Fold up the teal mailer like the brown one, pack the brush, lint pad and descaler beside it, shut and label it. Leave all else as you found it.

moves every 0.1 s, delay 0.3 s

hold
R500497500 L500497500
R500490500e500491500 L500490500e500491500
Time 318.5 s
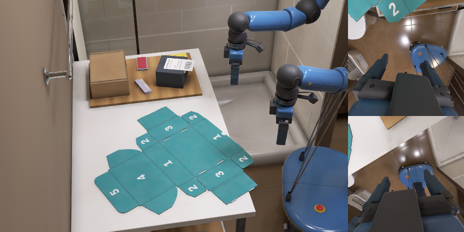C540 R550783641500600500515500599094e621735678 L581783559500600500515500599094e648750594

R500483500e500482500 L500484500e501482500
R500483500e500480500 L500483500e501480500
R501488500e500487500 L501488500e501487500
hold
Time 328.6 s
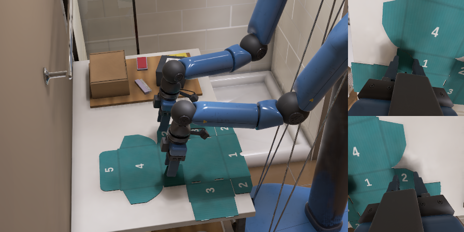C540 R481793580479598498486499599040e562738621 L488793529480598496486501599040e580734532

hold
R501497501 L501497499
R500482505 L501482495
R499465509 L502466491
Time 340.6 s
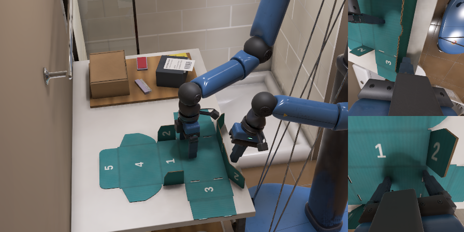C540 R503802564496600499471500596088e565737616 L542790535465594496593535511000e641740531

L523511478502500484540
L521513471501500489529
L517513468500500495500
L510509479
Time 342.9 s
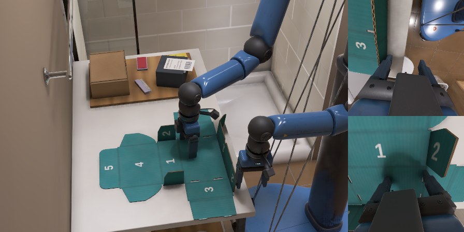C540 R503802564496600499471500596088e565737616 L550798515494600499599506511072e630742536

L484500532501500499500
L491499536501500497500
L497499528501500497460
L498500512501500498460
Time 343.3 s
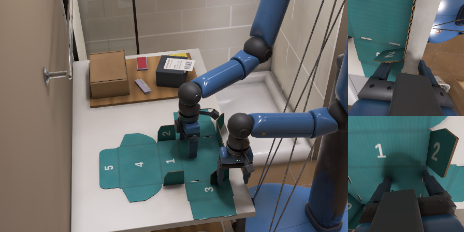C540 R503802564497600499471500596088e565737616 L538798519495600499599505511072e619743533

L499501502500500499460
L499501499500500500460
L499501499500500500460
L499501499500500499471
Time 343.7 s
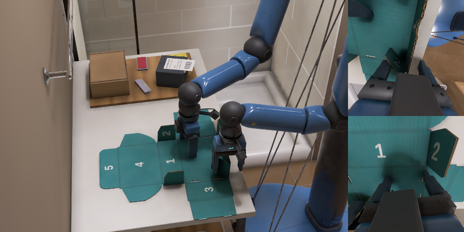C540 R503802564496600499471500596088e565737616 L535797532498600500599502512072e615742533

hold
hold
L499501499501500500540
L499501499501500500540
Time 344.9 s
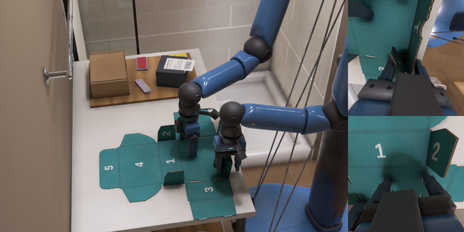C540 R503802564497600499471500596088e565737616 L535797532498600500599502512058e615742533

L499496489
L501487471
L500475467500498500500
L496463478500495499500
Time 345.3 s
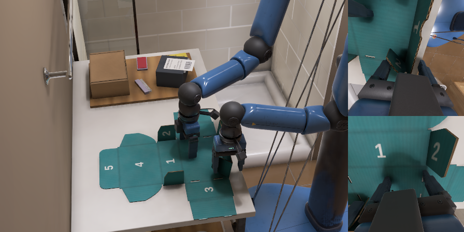C540 R503802564496600499471500596088e565737616 L535797532498600500599502512072e615742533

R501500500 L488465491500487499505
R501479500500498500500 L478480499500477499500
R505460505500492501494 L472492503500470499510
R516458516499482501500 L472496505500468499500
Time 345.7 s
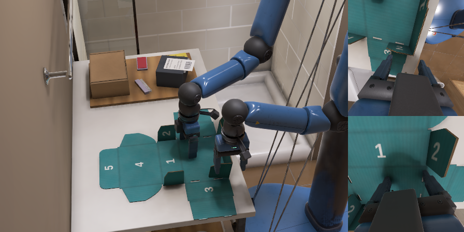C540 R503802564497600499471500596088e565737616 L535784521498600500598502518072e614742532

R525466525498475502488 L474497505500468500504
R529474528498470502500 L474497505500469500500
R533481528500468502488 L475500506500469500500
R536487527501468502500 L476506506501468500500
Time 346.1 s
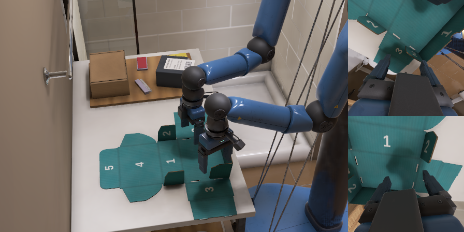C540 R508787568496600497454500589088e569739620 L522780522500600500580500560086e602741531

R540493524502468501500 L480515506501468501500
R546500522503468500500 L484523508501468502500
R549504521504468500500 L489533508501473503503
R550505520504469501500 L493542506500481502500
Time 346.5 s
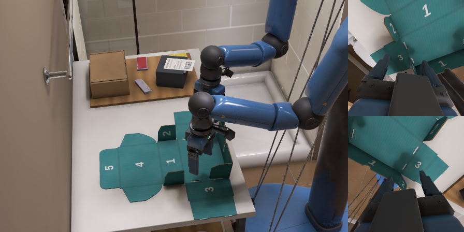C540 R520780579494600494422499562072e583742632 L513781524500600500548500588086e591738530

R546509519504471501500 L497542504500488501500
R541518518504473500500 L499533502
R529531512503481500500 L500521500
R514544505501491500500 L500512500
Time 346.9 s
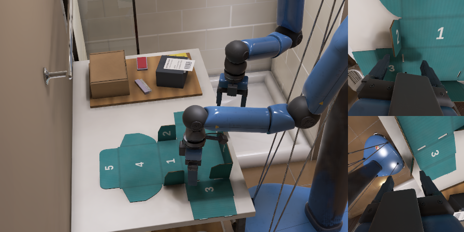C540 R544781590495600497401495512072e598741646 L507798527498600500508500600086e588737531

R502539501
R497519499
hold
hold
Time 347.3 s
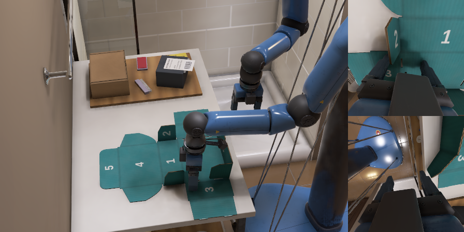C540 R555796595494600500401494488072e605738659 L507802527497600500505500600086e587737531

hold
hold
hold
hold
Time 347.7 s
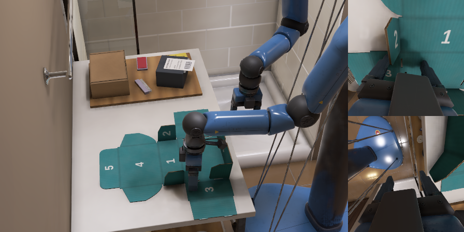C540 R555798594494600499401494488072e605738659 L507802527497600500505500600086e587737531

hold
R496500499
hold
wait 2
R481501499
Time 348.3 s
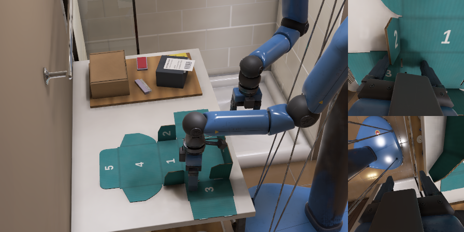C540 R554798594494600499401494488072e605738659 L507802527497600500505500600086e587737531

R465500499
R460499500
R461500501
R464500494
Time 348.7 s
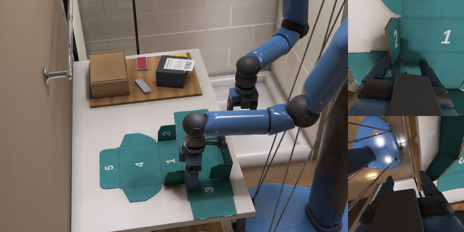C540 R551798594494600499401494488072e604739656 L507802527497600500505500600086e587737531

R467499483
R476499473
R486500466500500499500
R495499463500500498500
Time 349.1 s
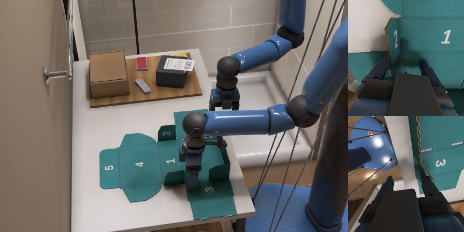C540 R534798592495600499401495488072e599741645 L507802527497600500505500600086e587737531

R501499464500500497496
R501499477500500497500
hold
R499501499
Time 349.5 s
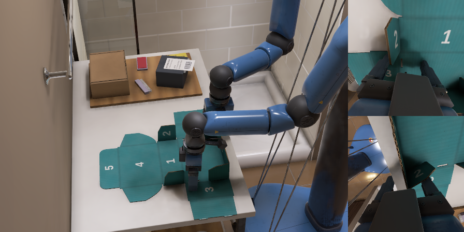C540 R529797578497600500401497489072e588743636 L507802527497600500505500600086e587737531

R499501500500500500496
R498501500
R498501500500500500496
hold
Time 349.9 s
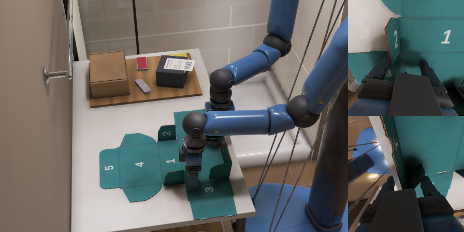C540 R530797574498600500401498489065e585742633 L507802527497600500505500600086e587737531

R498501499500499499496
hold
R498501499501500500496
hold
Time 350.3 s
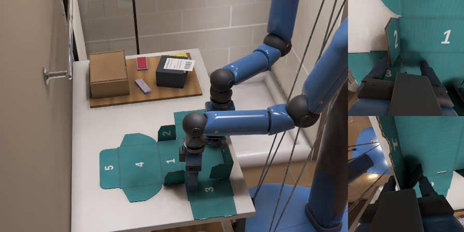C540 R530797574498600500401498489061e585742633 L507802527497600500505500600086e587737531

R498501499500500499496
hold
R498502500500500500496
hold
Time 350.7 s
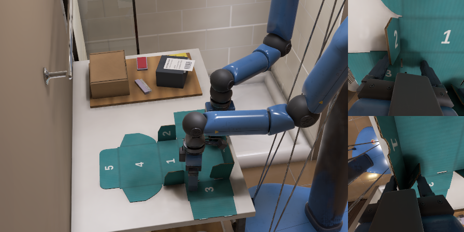C540 R530797574498600500401498488053e585742633 L507802527497600500505500600086e587737531

R498501499500500500496
hold
R498501499500500499496
hold
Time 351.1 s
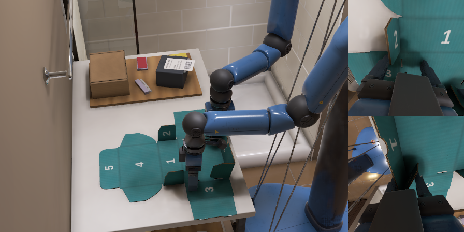C540 R530797574498600500401498488041e585742633 L507802527497600500505500600086e587737531

R498501499500500500496
hold
R498501499500500499496
hold
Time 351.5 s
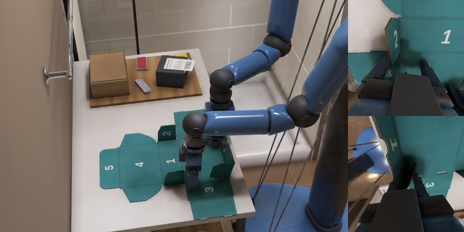C540 R530797574498600500401498488034e585742633 L507802527497600500505500600086e587737531

R498501500500500500496
hold
R498501499500500499496
hold
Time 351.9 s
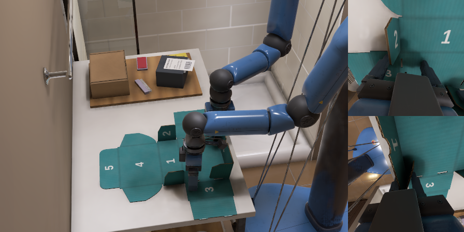C540 R530797574498600500401498488026e585742633 L507802527497600500505500600086e587737531

R498501499501500500496
hold
R498501499500500499496
hold
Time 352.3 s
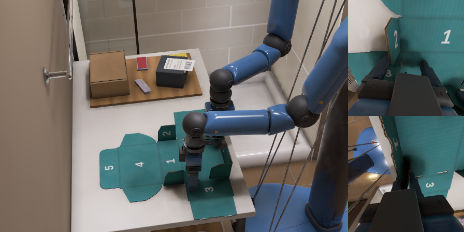C540 R530797574498600500401498488019e585742633 L507802527497600500505500600086e587737531

R498501500500500500496
hold
R498501500500500499497
hold
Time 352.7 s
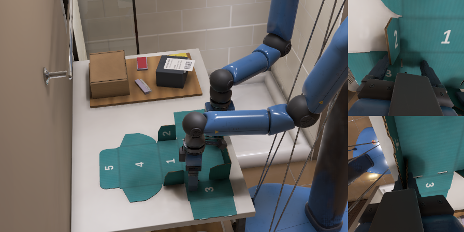C540 R530797574499600500401499488015e585742632 L507802527497600500505500600086e587737531

R498501500500500500540
R498501500500500500540
R499501500500500499540
R498501499500500499540
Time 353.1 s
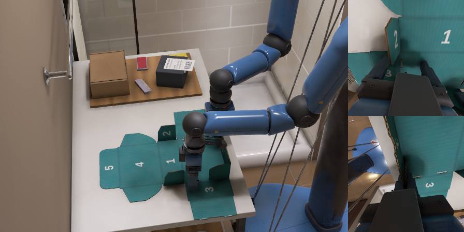C540 R530797574498600500401498489012e585742632 L507802527497600500505500600086e587737531

hold
hold
hold
hold
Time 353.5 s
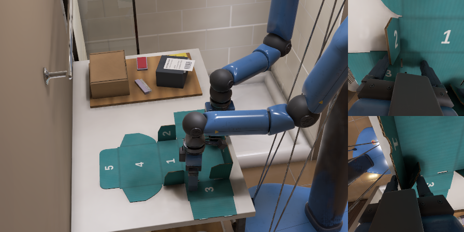C540 R530797574498600500401498489052e585742633 L507802527497600500505500600086e587737531

R498501497
R500501487
R501501476
R501501471
R500501472500499500496 L500510500500500501496
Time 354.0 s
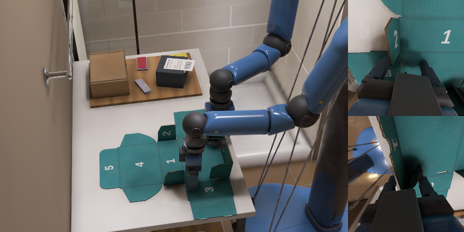C540 R530797574498600500401498489060e585742632 L507802527497600500505500600086e587737531

R500501482 L498498498500498499500
R499500494 L495486496500495496500
L491482493500493493496
L490486492500491491500
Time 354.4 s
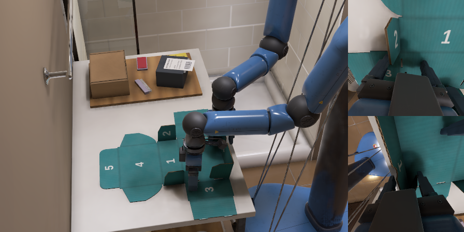C540 R531797564498600500401498488060e580742626 L507802527497600500505500600086e587737531

R501500501500501500496 L483490492500491492496
L474492492500493494500
R500501500500500500496 L465495493500496496496
L462497495
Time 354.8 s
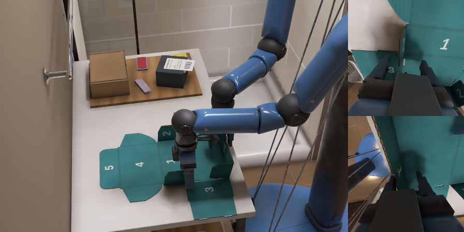C540 R531797561498600500401498488056e580742625 L503797525508600501495500600083e579733530

R499500500500500500496 L476498498500500500496
R500500500
R501500500500500500496
L502500500500501501496
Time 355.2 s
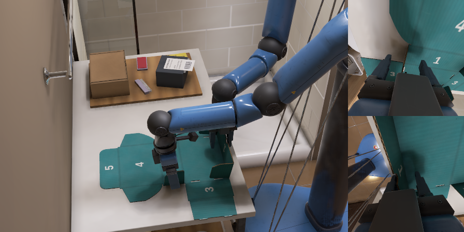C540 R531797561498600500401498488048e580742625 L489794521514599502488500599078e559719528

R501499500500500500496
L500501500500500500496
R500501500500500500496
L500500501500500500496
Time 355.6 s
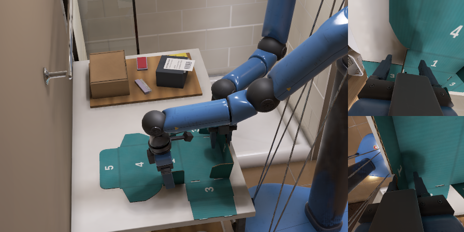C540 R531797561498600500401498488040e580742625 L488794521514599501488500599075e557718527

R500500501500500500496
L501500500500500500496
R500500500500500500496 L501500500500500500496
hold
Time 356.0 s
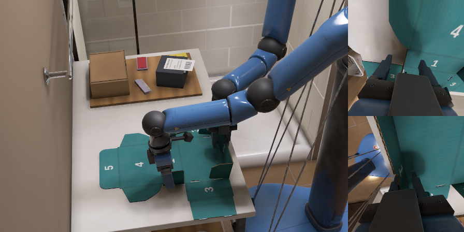C540 R531797561498600500401498488032e580742625 L487794521514599501488500599070e557718527

R500500500500500500496 L500500500
L499500500500500500496
R500500500500500500496 L500500500500500500496
hold
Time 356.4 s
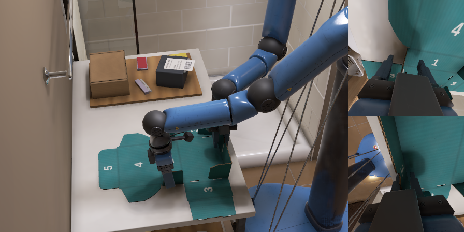C540 R531797561498600500401498488024e580742625 L488794521514599501488500599066e557718527

R500500500500500500496
L500499500500500500496
R500499500500500500497
hold
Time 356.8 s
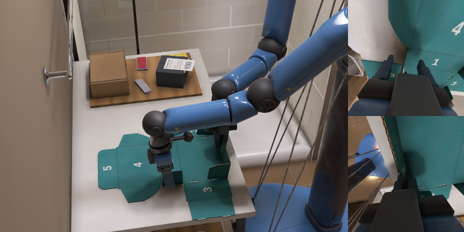C540 R531797561498600500401498488016e580742625 L488794521514599501488500599064e557718527

R500500500500500500497 L500500500
L500500500500500500496
hold
L500500500500500500496
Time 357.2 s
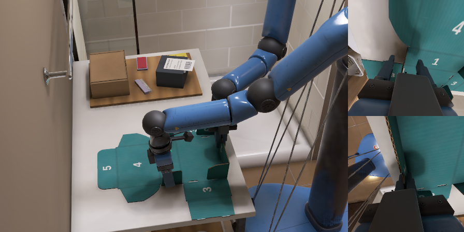C540 R531797561498600500401498488009e580742625 L488794521514599501488500599061e557718527

hold
L500500500500500500496
hold
L501500500500500500496
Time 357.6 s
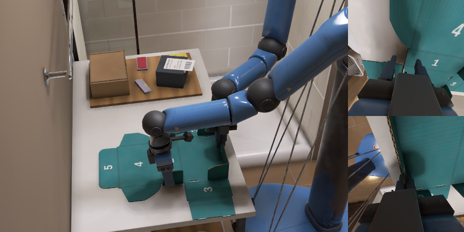C540 R531797561498600500401498488007e580742625 L488794521514599501488500599052e557718527

hold
L500500500500500500496
hold
L500499500500500500496
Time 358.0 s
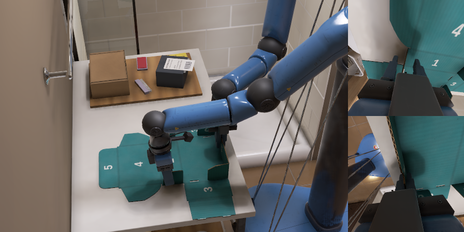C540 R531797561498600500401498488007e580742625 L488794521514599501488500599044e557718527

hold
L500500500500500500496
hold
L500499500500500500496
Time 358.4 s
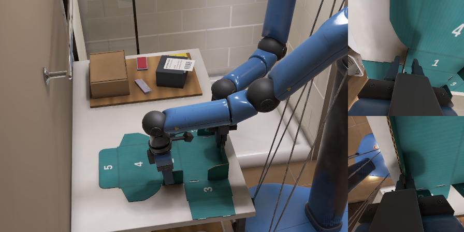C540 R531797561498600500401498488007e580742625 L488794521514599501488500599036e557718527

hold
L501500500500500500496
hold
L500500500500500500496
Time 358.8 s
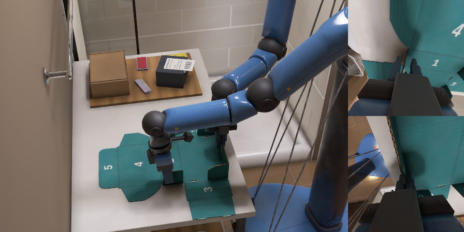C540 R531797561498600500401498488007e580742625 L488794521514599501488500599028e557718527

hold
L500500500500500500496
hold
L500499500500500500496
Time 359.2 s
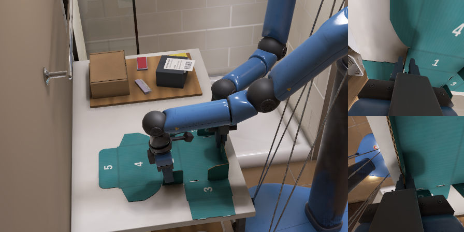C540 R531797561498600500401498488007e580742625 L488794521514599501488500599020e557718527

hold
L500500501500500500497
hold
L500500500500500500497
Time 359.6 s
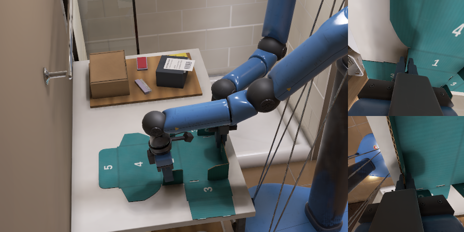C540 R531797561498600500401498488007e580742625 L488794521514599502488500599012e557718527

hold
L501499500500500501500
L507495501500500505500
L514490501499500508500
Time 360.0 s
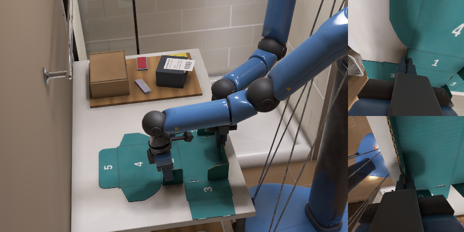C540 R531797561498600500401498488007e580742625 L488794521514599501488500599007e557718527

L519489502499500510500
L524491503499500512500
L528495504499500514500
L531500505499500514500
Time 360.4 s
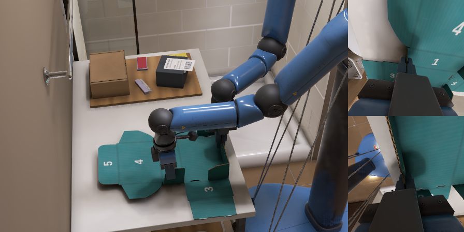C540 R531797561499600500401499488007e580742625 L490792521507600501488500599006e565725528

L532504506499500512500
L531510507500501512500
L527516506500502510500
L521527505501502505500
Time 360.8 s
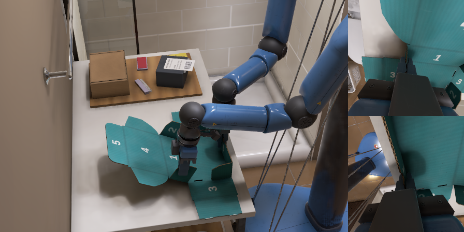C540 R532797562499600500401499487008e580742626 L498789522486599498488501599007e589737530

R496500498500501501524 L511534503501501501500
L506533502
hold
R496503499500499498500 L487491496500500501506
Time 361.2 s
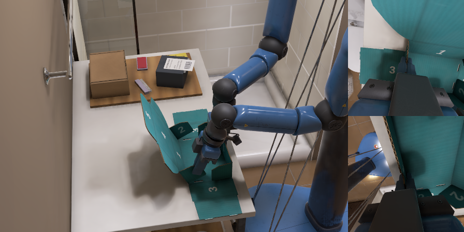C540 R532797562499600500401499487008e580741625 L509790523465594495487501599005e609742532

R497502500500499498500
L496497498500499501506
R503498500 L501500500
hold
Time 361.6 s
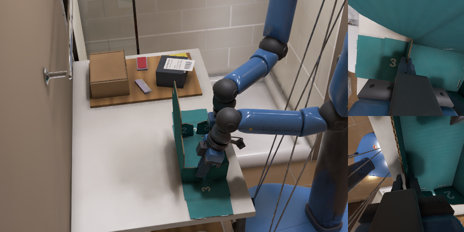C540 R532797561498600500401498487023e580742625 L512795524464593495488500599004e612742532

hold
hold
hold
hold
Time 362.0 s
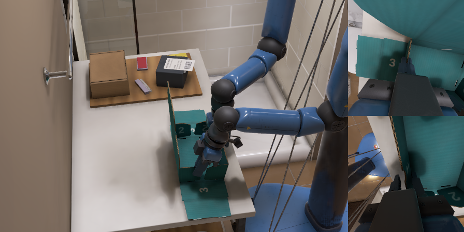C540 R531797561499600500401499487032e580742625 L510792524462592495487500599003e611742532

hold
hold
hold
hold
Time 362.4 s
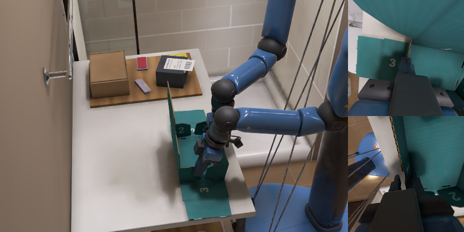C540 R531798561499600500401499487032e580742625 L509793523463593495487500599003e611742532

L500500500
hold
R497489500 L500502500499500501500
R493468499500501501500 L501506500499500503500
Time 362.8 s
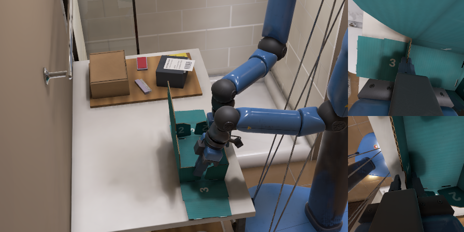C540 R531797561499600500401499487032e580742625 L510792523462592495487500599003e611742532

R489459505499504501497 L502509500500500504500
R487464518497510500500 L502509500500500504500
R486475531496516499500 L501508500
R485488541495520499500
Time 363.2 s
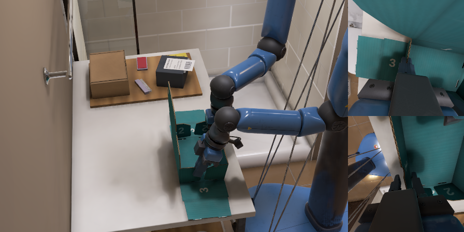C540 R530791561498600500401498487032e579741624 L510794523461592494487501599003e612742532

R484497543493523501497
R483502540491526503500 L501508501500500500500
R483505535490527505497
R484508530490527507500
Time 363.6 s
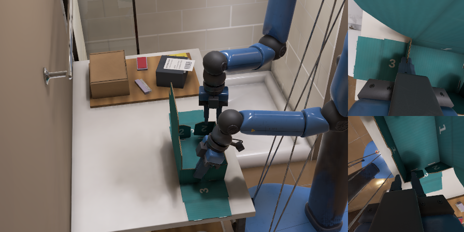C540 R524779573498600494400499510029e581742629 L510795523458590494487500599003e614742533

R485509528490528508497
R484509528490528508500
R482509529490528508497
R480510530491528509500
